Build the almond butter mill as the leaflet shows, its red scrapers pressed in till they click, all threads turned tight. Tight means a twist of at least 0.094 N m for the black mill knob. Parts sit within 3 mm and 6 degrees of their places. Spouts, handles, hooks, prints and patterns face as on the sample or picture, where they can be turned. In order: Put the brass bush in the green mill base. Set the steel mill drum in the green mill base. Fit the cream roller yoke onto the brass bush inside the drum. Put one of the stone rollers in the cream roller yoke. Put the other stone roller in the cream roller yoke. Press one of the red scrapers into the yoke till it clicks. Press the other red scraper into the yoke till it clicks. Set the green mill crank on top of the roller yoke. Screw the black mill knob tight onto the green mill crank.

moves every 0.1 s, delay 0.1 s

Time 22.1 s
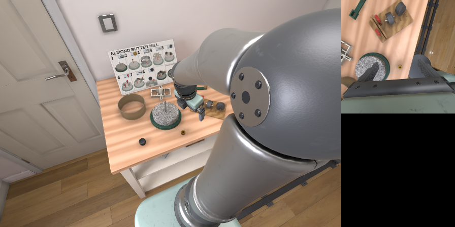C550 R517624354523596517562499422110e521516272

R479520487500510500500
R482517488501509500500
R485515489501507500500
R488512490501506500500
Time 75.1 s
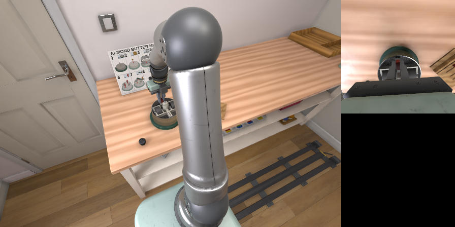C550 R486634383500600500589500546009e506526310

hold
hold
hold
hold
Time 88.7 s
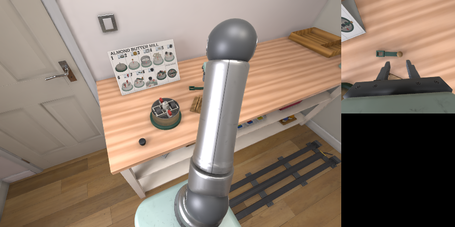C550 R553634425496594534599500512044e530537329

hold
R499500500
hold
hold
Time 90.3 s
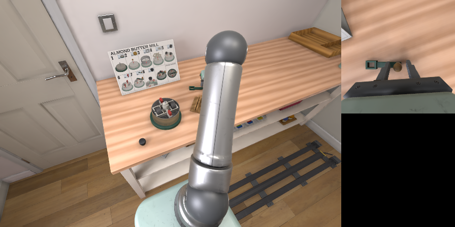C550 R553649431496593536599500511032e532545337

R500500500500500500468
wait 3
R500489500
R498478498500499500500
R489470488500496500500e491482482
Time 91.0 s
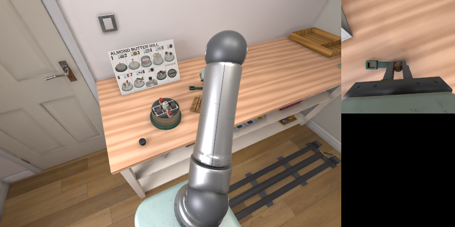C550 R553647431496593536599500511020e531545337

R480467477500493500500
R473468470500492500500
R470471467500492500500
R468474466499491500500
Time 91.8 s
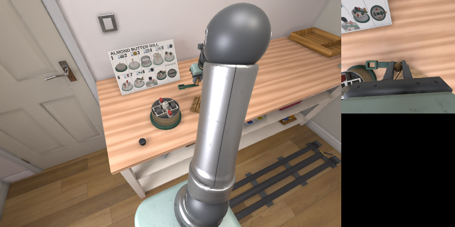C550 R531622407489593534595499532020e523524309

R467480464499491500500
R467485463500490500500
R469491465500490500500
R477502475500491500500
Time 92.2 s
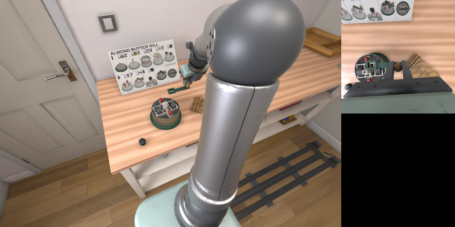C550 R516614391484593532589500545020e521518291

R487511487499493501500
R495509495
R499503498
hold
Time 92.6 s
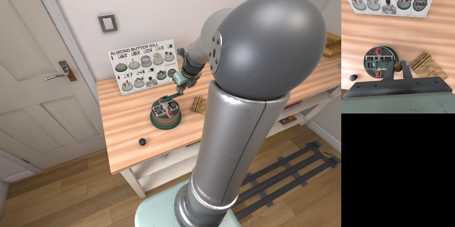C550 R509616384481593530585500553020e521517287

hold
hold
R500503501
R500506501
R500509500
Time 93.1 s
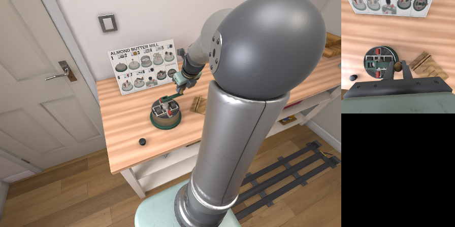C550 R509617384481593530585500553020e521518288

R500510499
R500509500
R500508500
R500508500
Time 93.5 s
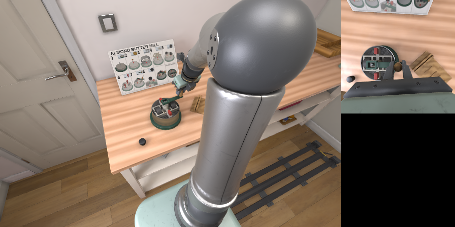C550 R509621384481593530585500553020e520518289

R500507500
hold
hold
hold
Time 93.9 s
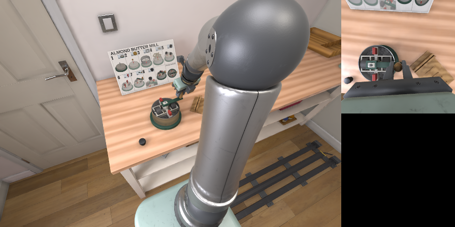C550 R509624384481593530585500553020e520518291

R500500500500500500514
hold
hold
hold
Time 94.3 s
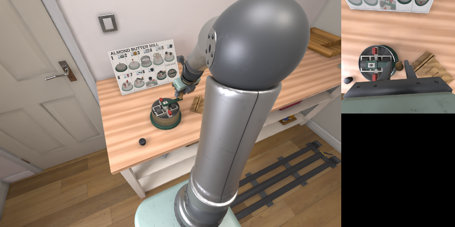C550 R509624384481593530585500553034e520518291

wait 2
R502491497
R504481493500499499500
R504473488499494498500
R501472485498489498500
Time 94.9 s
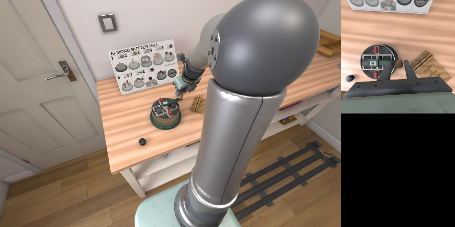C550 R510619382481593530584500554034e521518287

R496479481497486497500
R490488478497484496518
R484497477497483496500
R480503476497483495500
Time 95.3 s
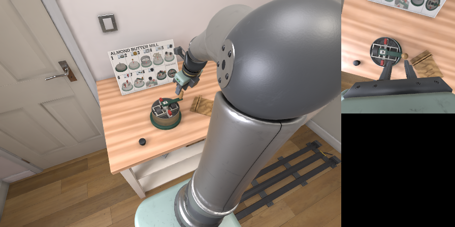C550 R508610374480595523572498570034e521516279

R477508476497483495500
R475512475497484495500
R473515474498484495500
R472518474498483495500
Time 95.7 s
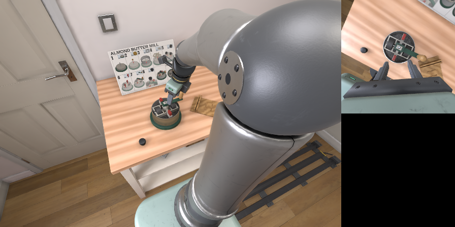C550 R497614362483598513549497587052e520516274

R471520473498483495500
R469522473498483495500
R469523473498483495500
R470523475498484495500
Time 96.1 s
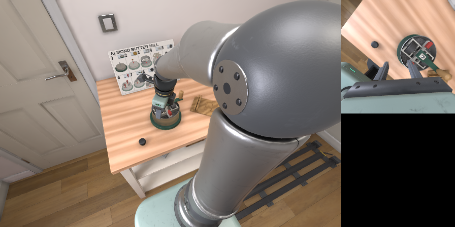C550 R484623350489599506524496597052e518516276

R471523475498484496500
R472524475498483496500
R475525478498484495500
R478524481499485495500
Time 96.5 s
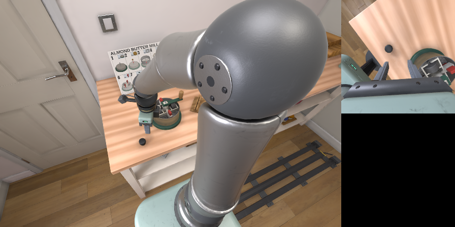C550 R472633340494600502501498600052e515517281

R484521486499488497500
R491515492500492498500
R497508497500496499500
hold
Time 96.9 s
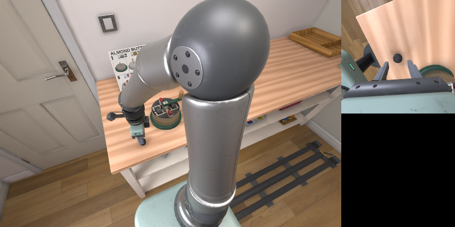C550 R465642334500600500482500598052e509519288

hold
hold
R500500500
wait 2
R500510500
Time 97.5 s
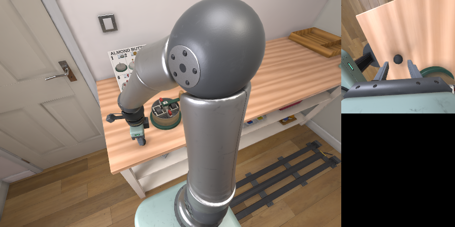C550 R465642334500600500482500598052e509519288

R500520500
R500521501
R500516500
R500511499
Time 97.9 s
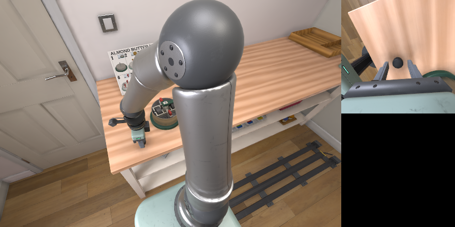C550 R465650334500600500482500598052e506520294

R500506500
hold
R500501500
R500500500500500500460
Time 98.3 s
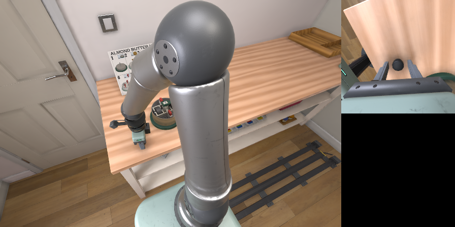C550 R465652334500600500482500598052e505521296

R500500500500500500460
R500500500500500500460
R500500500500500500490
R500500500500500500490
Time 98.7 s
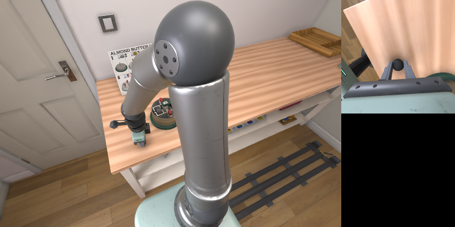C550 R465652334500600500482500598029e505521296

R500500500500500500490
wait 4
R500489500500499500500
R500477501500497500500
R502469503500491500500
R505467506500485500500
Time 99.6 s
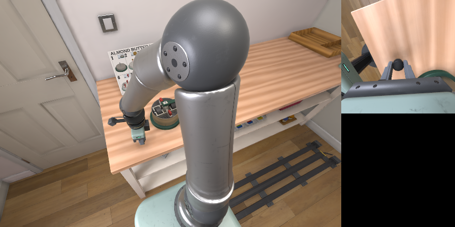C550 R465646334500600500478500598029e507520292

R508468511500482500500
R511471516500482500500
R513475521500482500500
R516477524500481499500
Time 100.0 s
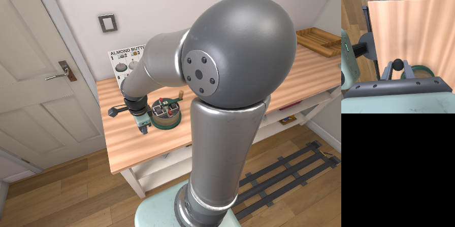C550 R470630341499600500450499586029e514517283

R518480528500481499500
R520483530500482500500
R521485531500482500500
R522486532500481500500
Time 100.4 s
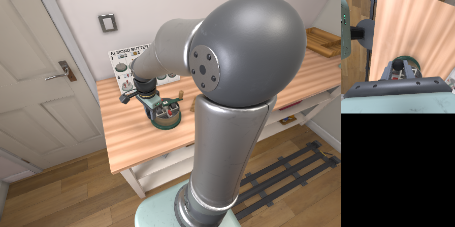C550 R479622354500600500427500569029e515517285

R522488533500481500500
R521491532500481500500
R519494529500482500500
R516498525501483500500
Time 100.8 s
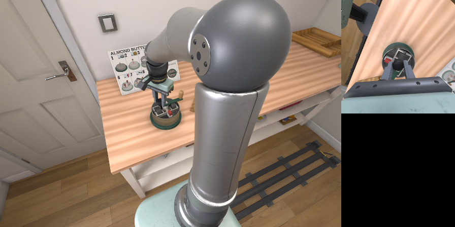C550 R487618366500600499412500548029e516518290

R511503516501486500500
R506506509500490500500
R502505504
hold
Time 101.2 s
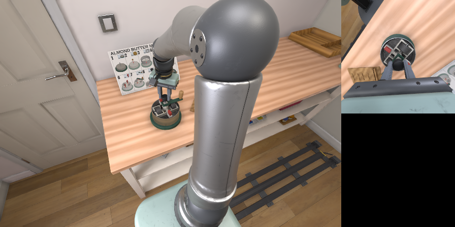C550 R491620373500600500405500531029e516520296

hold
hold
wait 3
R500503500
R500506500
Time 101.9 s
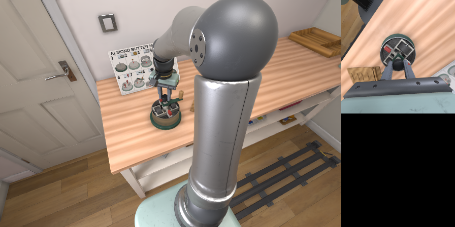C550 R491620373500600500405500531029e516520297

R500507500
R500506500
R500506500
R500505500
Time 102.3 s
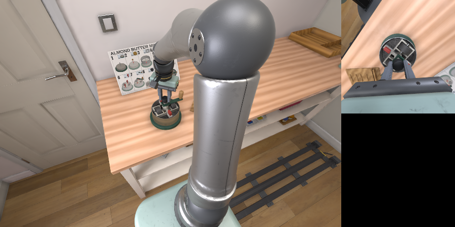C550 R491623373500600500405500531029e516520298

R500503500
hold
hold
R500503500500509500500
R500503500500521500500
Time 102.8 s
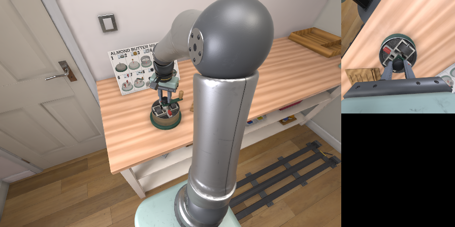C550 R491623373500600500405500531029e516520298

R500503500500536500500
R500503500500547500500
R500503500500551500500
R500503500500552500500
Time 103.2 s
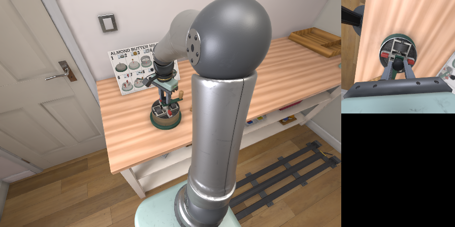C550 R491623373500600500432500573029e515520298

R500503500500553500500
R500503500500553500500
R500503500500553500500
R500503500500553500500
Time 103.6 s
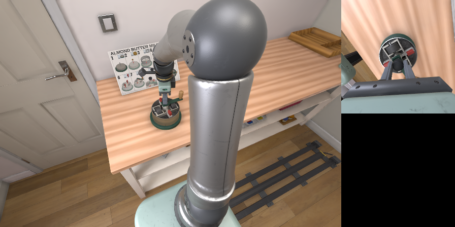C550 R491623373500600500504500600029e514520297

R500503500500552500500
R500503500500552500500
R500503500500553500500
R500503500500553500500
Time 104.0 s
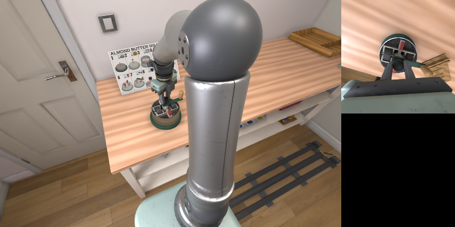C550 R491623373500600500580500560029e512520297

R500503500500553500500
R500503500500552500500
R500503500500552500500
R500503500500553500500
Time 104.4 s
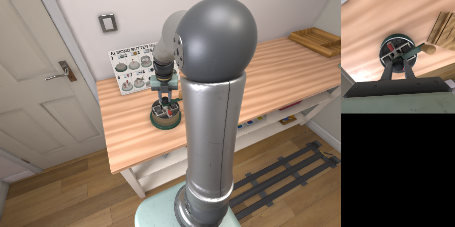C550 R491623373500600500600500494029e511520296

R500503500500553500500
R500503500500552500500
R500503500500553500500
R500503500500553500500
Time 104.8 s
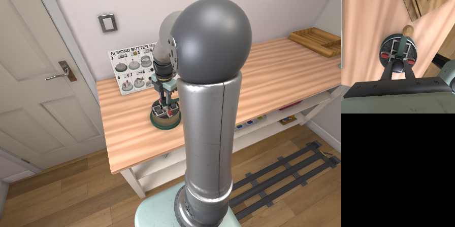C550 R491623373500600500558500419029e509520296

R500503500500552500500
R500503500500553500500
R499503500500553500500
R499503500500550500500
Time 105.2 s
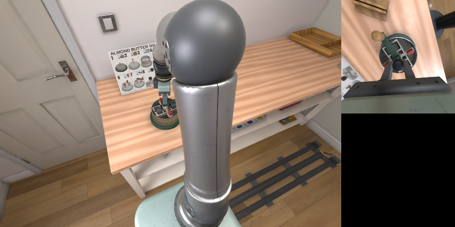C550 R491623373500600500482500402029e507521296

R500503500500540500500
R500503500500528500500
R500503500500515500500
R500503500500506500500
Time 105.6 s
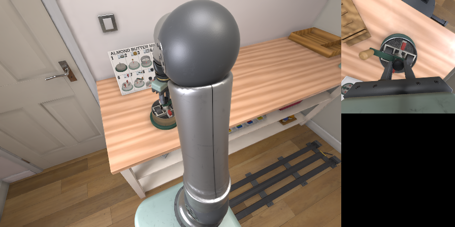C550 R491623373500600500437500422029e506521295

hold
R499503500500500500500
R500503500500500500513
hold
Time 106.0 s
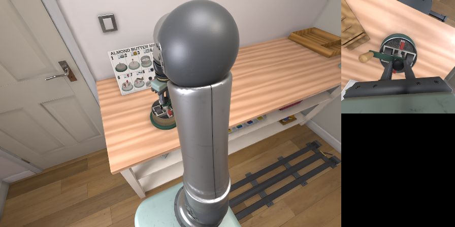C550 R491623373500600500433500425029e505521295

hold
hold
R499500500500498500500
R499500500500488500500
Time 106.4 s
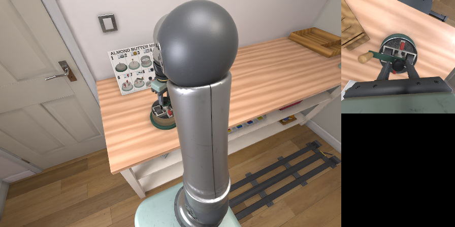C550 R491624373500600500433500426042e505521295

R500499500500475500500
R501499500500461500500
R500500500500451500500
R500500500500447500500
